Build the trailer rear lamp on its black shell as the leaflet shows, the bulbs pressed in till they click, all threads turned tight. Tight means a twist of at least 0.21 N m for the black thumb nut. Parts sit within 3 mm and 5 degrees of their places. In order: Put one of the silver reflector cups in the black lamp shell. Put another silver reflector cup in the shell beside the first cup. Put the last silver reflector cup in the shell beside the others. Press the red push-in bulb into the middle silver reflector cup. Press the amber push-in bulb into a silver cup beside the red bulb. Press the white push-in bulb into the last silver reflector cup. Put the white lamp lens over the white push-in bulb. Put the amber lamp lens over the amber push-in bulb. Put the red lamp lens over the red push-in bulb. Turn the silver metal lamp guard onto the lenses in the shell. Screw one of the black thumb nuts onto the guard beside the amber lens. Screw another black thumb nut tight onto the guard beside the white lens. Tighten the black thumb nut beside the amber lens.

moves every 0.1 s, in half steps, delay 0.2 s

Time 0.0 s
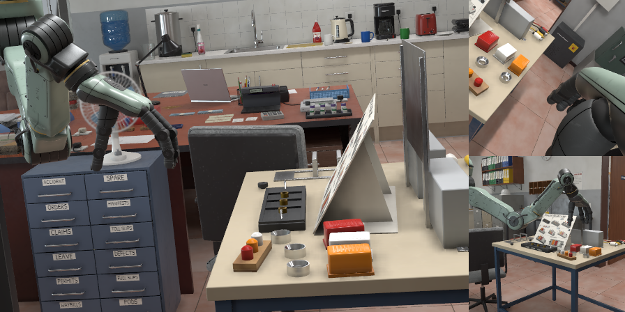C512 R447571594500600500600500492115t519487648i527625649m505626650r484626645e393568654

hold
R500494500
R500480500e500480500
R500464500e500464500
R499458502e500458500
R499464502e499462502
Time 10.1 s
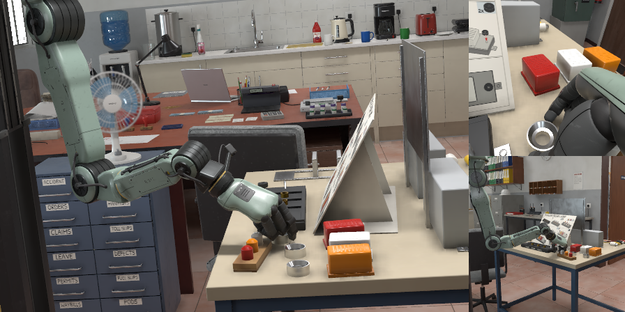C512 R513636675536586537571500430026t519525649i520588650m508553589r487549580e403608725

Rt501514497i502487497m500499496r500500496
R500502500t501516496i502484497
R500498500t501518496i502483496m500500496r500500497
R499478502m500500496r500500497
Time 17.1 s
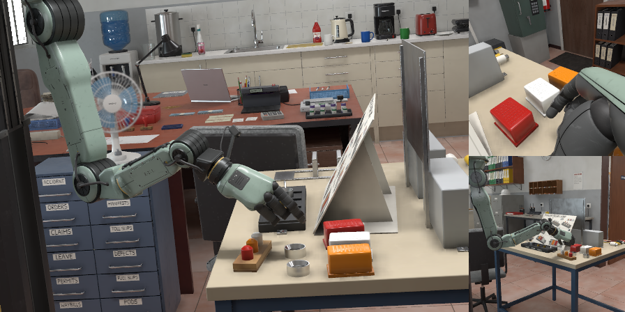C512 R519622656561573530544501410044t519513649i519599649m508552589r486549579e406607720

R499534467
R499522489
hold
hold
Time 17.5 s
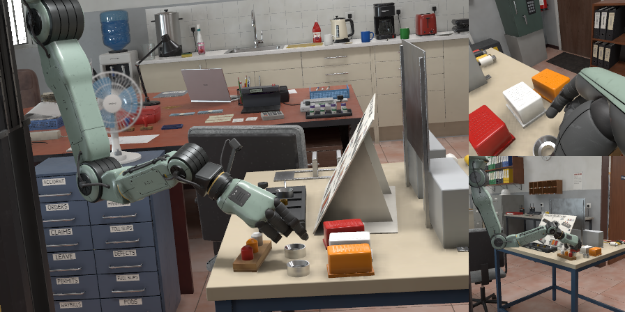C512 R519628647561573530543501410044t519513649i519599649m508552589r486549579e408606716

hold
R500502500
R500510500t500504500i500496500
R499524502t500508500i500492500
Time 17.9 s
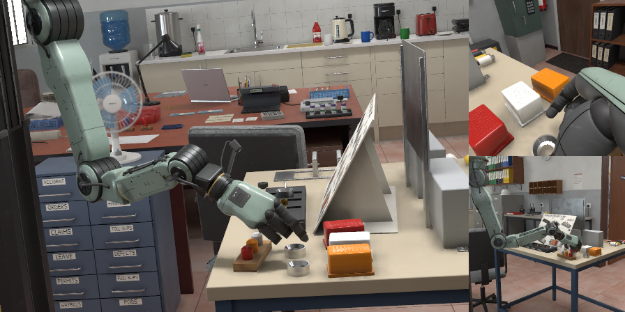C512 R519628647561573530543500410044t519513649i519599649m508552589r486549579e408606716

R499532502t500511500i500489500
R499534502t500511500i500489500
R500528500t500510500i500490500
R500518500t500508500i500497500
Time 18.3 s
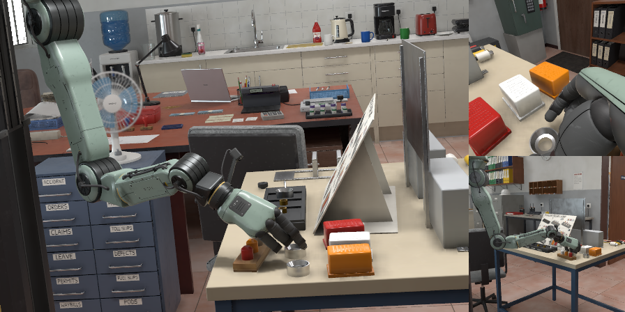C512 R519634648561573530543501410028t519523649i520588649m508552589r486549579e408606717

R500510500t500500499
Rt500507498i501492498m500500498r500500498
Rt500512497i502484497m500500496r500500496
Rt501515497i503483497
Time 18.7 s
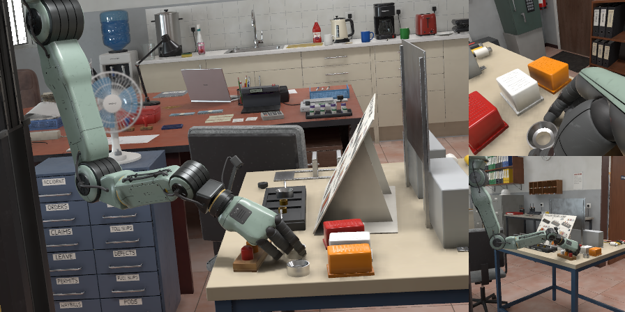C512 R519637648561573530543500410025t520525648i520586650m508552589r486549579e407606717

Rt501516497i503483497m500500496r500500497
Rt500517497m500500496r500500497
R502488501t501517497m500500496r500500497
R502468501m500500496r500501497
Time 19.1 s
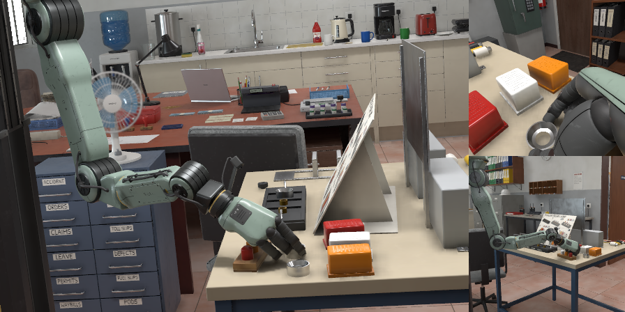C512 R519637648561573530543501410023t519526648i521584650m508552583r487549574e407606717

R499448510m500500496r500501497
R499434526500498500500
R499438548500496500500m500501497r500501497
R498450574500494500500
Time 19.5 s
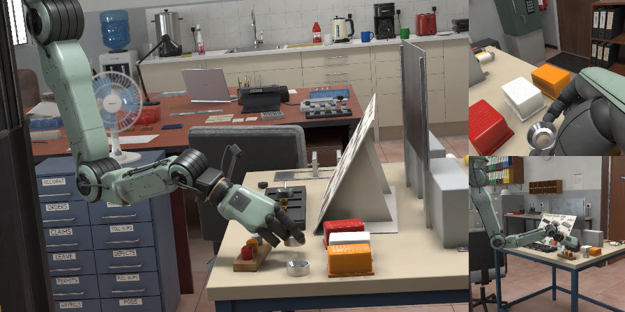C512 R519627650561573530543500410023t519526648i521584650m508552579r486550571e407606718

R500464591500494500500
R500478599501492498500i501483496m500501499r500501498
R501488602501492498500
R499496601500492500500
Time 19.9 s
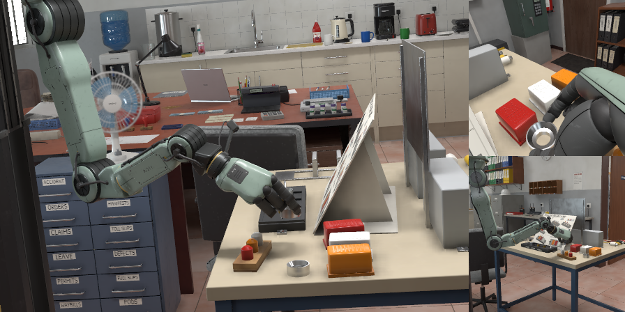C512 R519618669560573532547500412024t519526648i520584650m508553577r486551568e403608725

R499500601502490501500
R499500601503490500500
R499500601501490498500
R499500601501490498500
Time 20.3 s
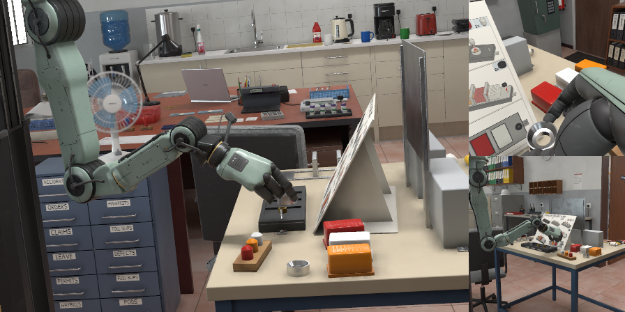C512 R519617692558574535552500415024t519526648i520584650m508554576r486551567e395609733

R499500601503492500500
R499500601500494500500
R499506595500494500500
R498512590
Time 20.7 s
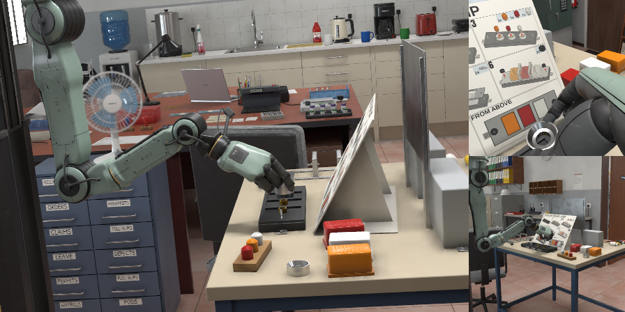C512 R519617715556574538556500417024t519526648i520584650m508554576r486551567e389610736

R498520574
R500530550
R501536527
R499532510t502514498i502486497
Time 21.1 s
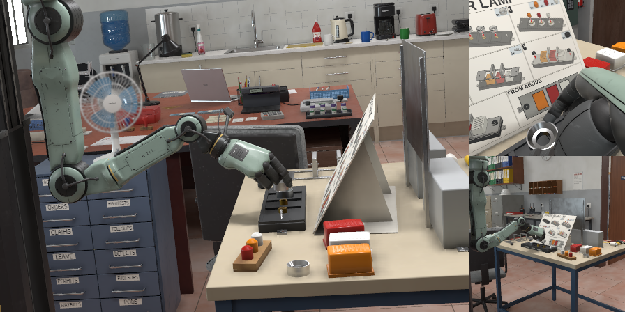C512 R519623732556573539558500418024t519526648i520584650m508554576r486551567e385609736

R499522502t501508499i501491499m500500499r500501500
R500510500t501507499i501493499
hold
hold
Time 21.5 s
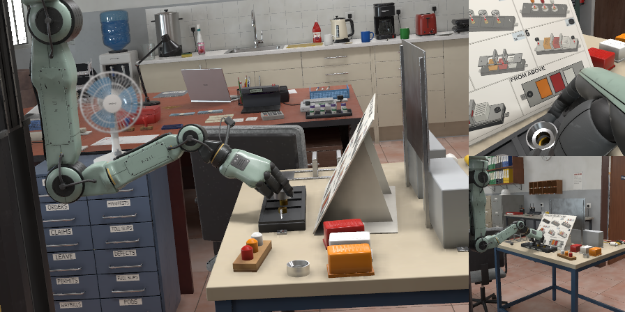C512 R519627733556573539558500418025t520525649i520585650m508554575r486552567e383609736

hold
R500502497
R501504496503500500500
R501506496
R501508498
R500510500
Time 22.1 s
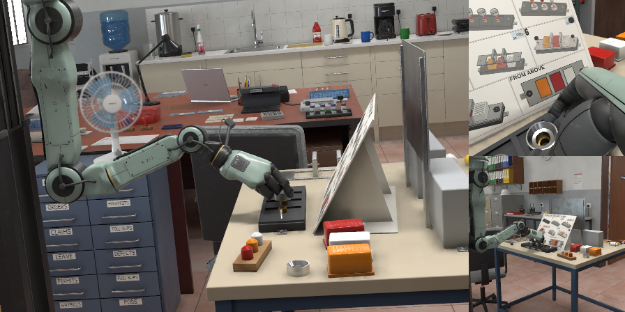C512 R519628732556573540558501418025t520525649i520585650m508554575r486552567e383609736

R499510502
R499508502
R500508500
R500510500
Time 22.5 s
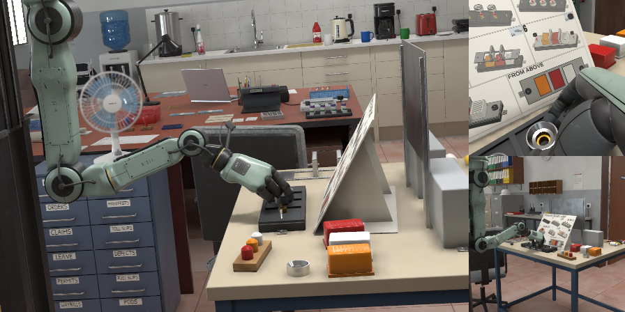C512 R519630732556573540558501418025t520525649i520585650m508554575r486552567e383609736

R500510500
hold
hold
R500500500t500505499i500494499
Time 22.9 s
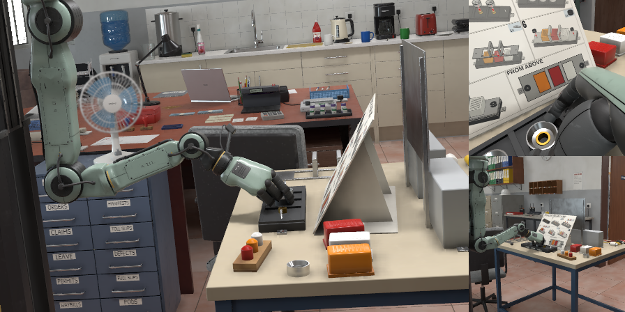C512 R519631732556573540558501418025t520525649i520585650m508554575r486552567e383609736

Rt500502500i500498500
Rt500499500i500501500
R500498500
Rt500499500i500501500
Ri500501500
R500496500t500497500i500503500
R500492500t500494500i500507500m500499504r500498503
R500476500t500491500i500510500m500498508r500497507
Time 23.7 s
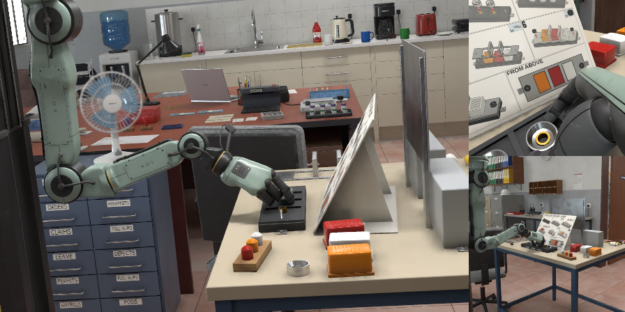C512 R519631732556573540558501418028t520523649i520587650m508554575r486552567e383609736

R499460494t500491500i500510500m500499510r500497508
R500456469t500495500m500499508r500498508
R502462439500502500500m500500506r500499506
R502478416500508500500
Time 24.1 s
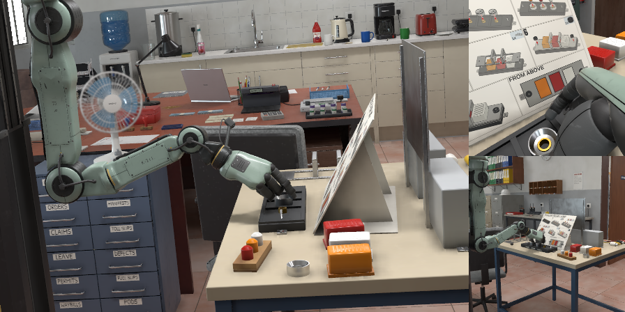C512 R519625731556573540558501418042t519514649i519598650m508552584r487549574e385609736

R501496405499512502500m500501502
R500502401499516502500
R501500399498518499500m500500501
R500502401498518499500
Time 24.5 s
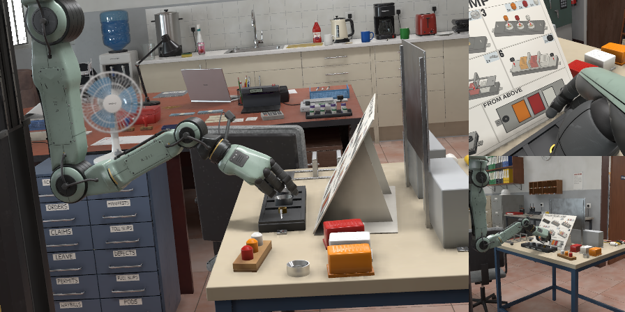C512 R519621708558573536551501414044t519513649i519599650m508553589r487548579e389610736

R500502401499520502500
R500500401499522502500
R500502401497522500500
R501502399497522500500
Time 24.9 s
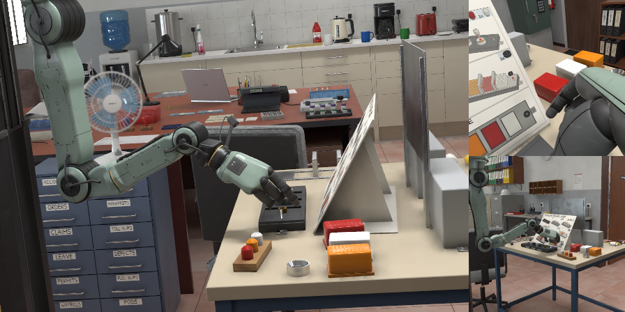C512 R518621689562573528540501408044t519513649i519599650m508552589r487548579e395609733

R501502399499522502500
R501502402500520500500
R501502402498520499500
R501500399497518500500
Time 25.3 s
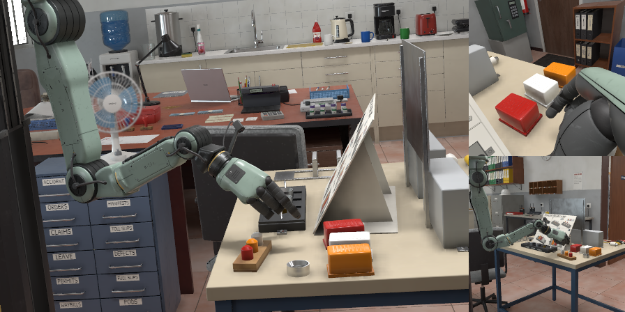C512 R518621666566573518526501403044t519513649i519599650m508552589r487548579e402608727

R502500400497516500500
R502502400499514502500
R501502402499512502500
R502506408
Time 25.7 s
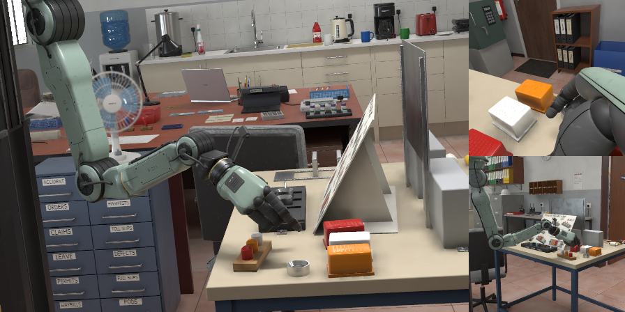C512 R518622640568573509513501401044t519513649i519599650m508552589r487548579e410606718

R500514419
R499524445
R500532472
R501522490
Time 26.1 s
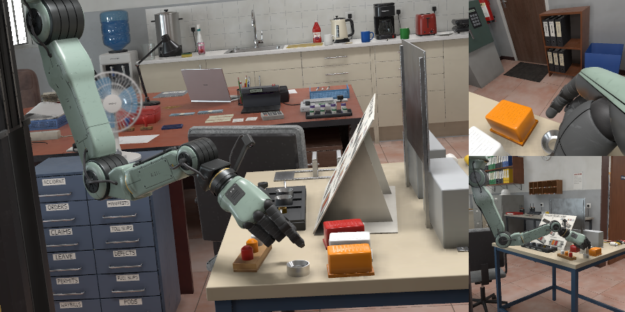C512 R518624623568573507510501401044t519513649i519599650m508552589r487548579e415602709

hold
hold
hold
R500502500
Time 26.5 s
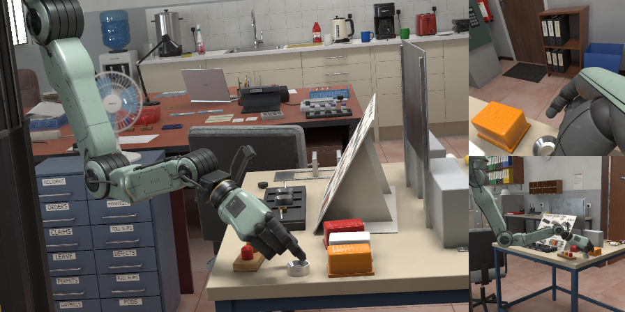C512 R518628621568573507510500400044t519513649i519599650m508552589r487548579e415602708

R500510500t500504500i500497500
R500524503t500507500i500494500
R500534503t500510500i500491500
R499534502t500511500i500489500
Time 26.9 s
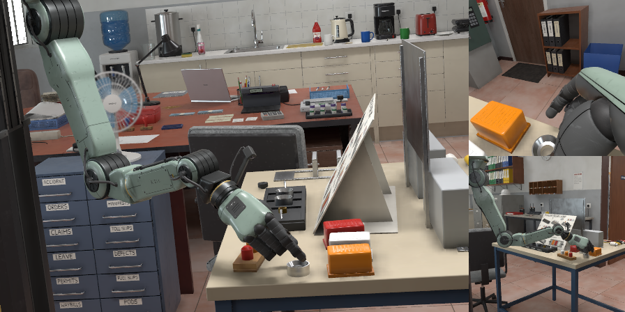C512 R518631621568573507510500400039t520516649i520597650m508552589r487548579e415602709

R500528500t500510500i500489500
R500518500t500509500i500494500
R500508500t500498500
R499506502502500501500t500504498i501492498m500500499r500500499
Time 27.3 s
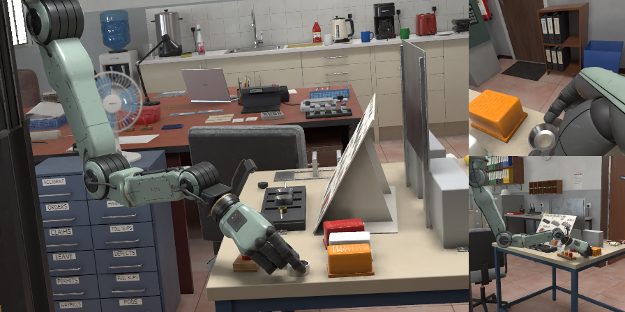C512 R518636621568573507510500400025t520526649i519587651m508552589r487548579e414603709

Rt500511497i502485496m500500496r500500497
Rt501518496i503482496r500500496
Ri502484497m500500496
R500500500t501519497m500500496r500500497
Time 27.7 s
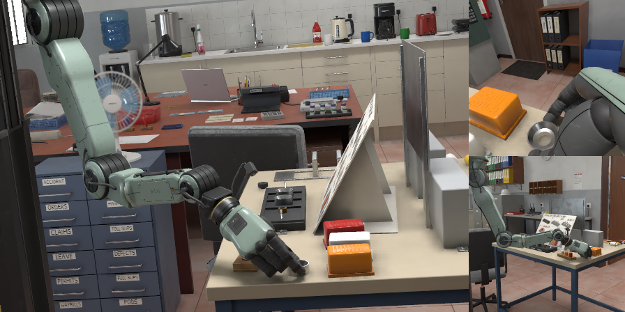C512 R518637621567573507510501400024t520525648i520584649m508552587r487548577e414603709

R500488500i502484496m500500496r500500497
R500466500i502483496m500500496r500500497
R501444511t501517496m500500496r500501497
R499430533500498500500m500500496r500501497
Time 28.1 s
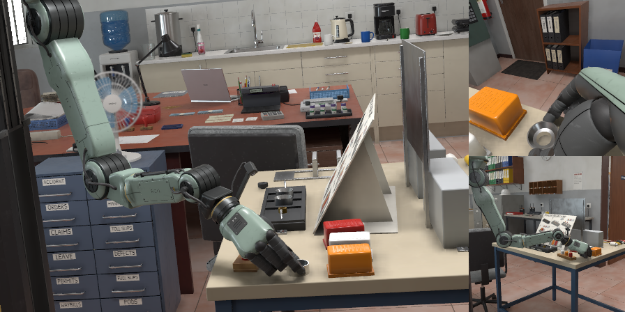C512 R518634621567573507510501400023t520526649i520584650m508552581r487548573e414603709

R497434560500496500500
R499448585500494500500m500501497r500501497
R499468601500494500500
R500482607501492498500
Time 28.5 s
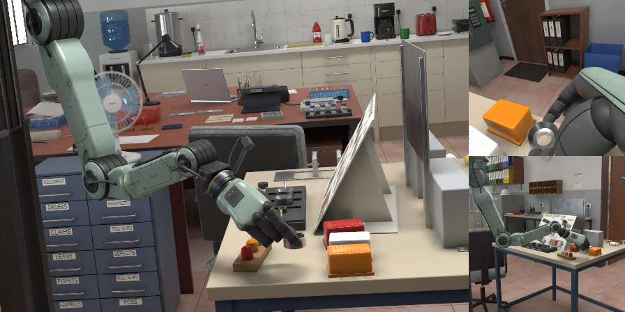C512 R517621631567573508511500401023t520526648i520584650m509552578r487549570e412605715

R498492608501492498500m500501499r500502499
R497498610500492500500
R497500610500490500500
R497502610501490498500
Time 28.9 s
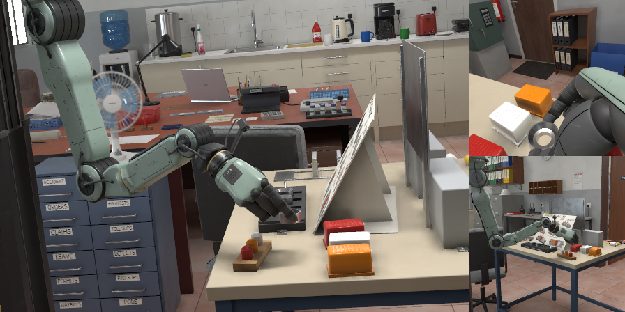C512 R517617657567573511516500401024t520526648i520584650m508554575r486552568e404608726

R497502610503490500500
R499502611502490501500
R499502611500492500500
R497500610501492498500
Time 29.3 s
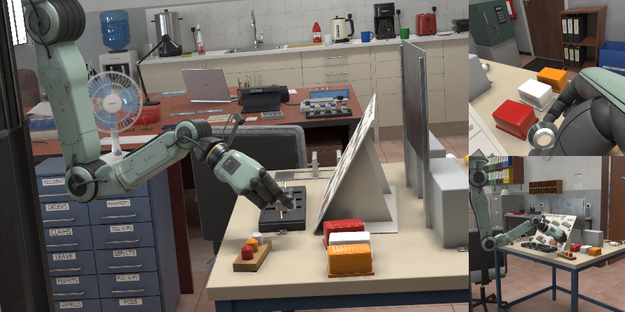C512 R517617679566573515522500402024t520526648i520584650m508554575r486552567e395609733

R497504607501492498500
R498510602
R499520585
R498532561
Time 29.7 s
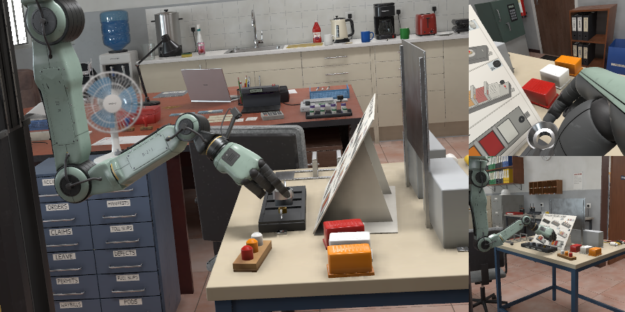C512 R517618703566573517526499403024t520526648i520584650m508554575r486552567e388610736

R500536537
R500536516502498501500
R500526503
hold
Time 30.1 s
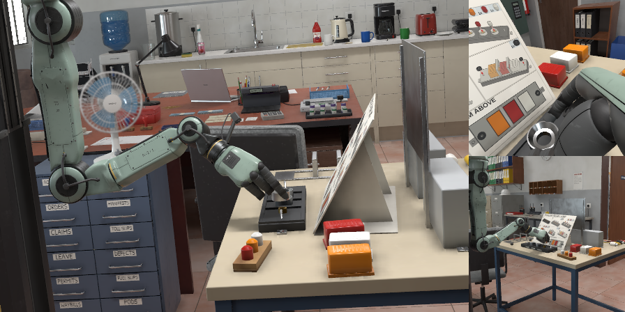C512 R517624715566573517526499403024t520526648i520584650m508554575r486552567e385609736

R500502500
hold
hold
hold
R503502500
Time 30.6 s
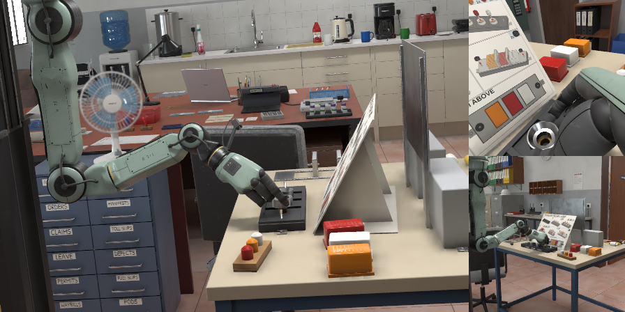C512 R517627715566573518527500404024t520526648i520584650m508554575r486552567e385609736

R503504500
R501508498
R500510500
R500510500
R500510500
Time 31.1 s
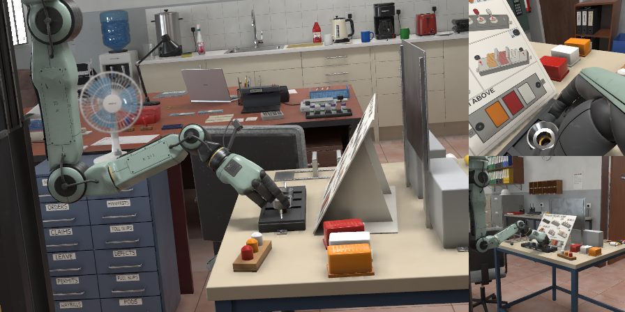C512 R517629714566573518527500404024t520526648i520584650m508554575r486552567e385609736

R500508500
R500508500
R500510500
R500508500
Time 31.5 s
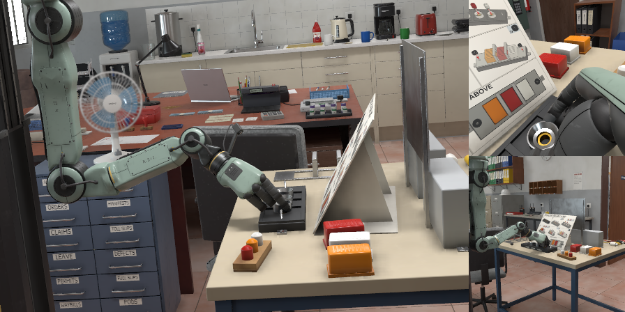C512 R517630714566573518527500404024t520526648i520584650m508554575r486552567e384609736

Rt500516497
hold
hold
Rt499508498i501491498
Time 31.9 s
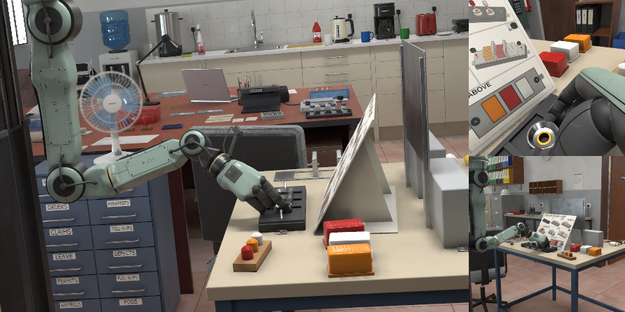C512 R517631714566573518527500404024t520526648i520585650m508554575r486552567e384609736

R499500502t501500500i500499500
Rt500499500i500501500
R502498501t500499500
Rt500498500
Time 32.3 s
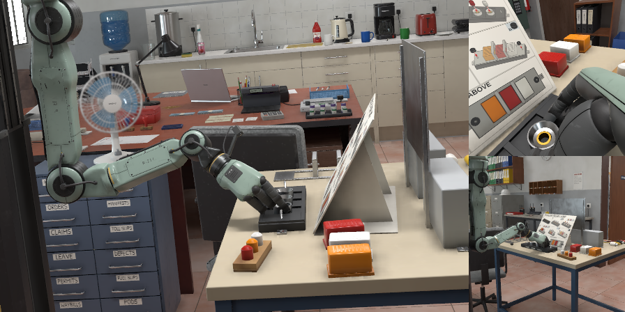C512 R517631714566573518527500404025t520526648i519586650m508554575r486552567e384609736

Ri500501500
R500498500t500493501i500504500m500500501r500500501
R500494500t500489501i500509500m500499506r500498505
R500486500t500488500i500509499m500499507r500497508
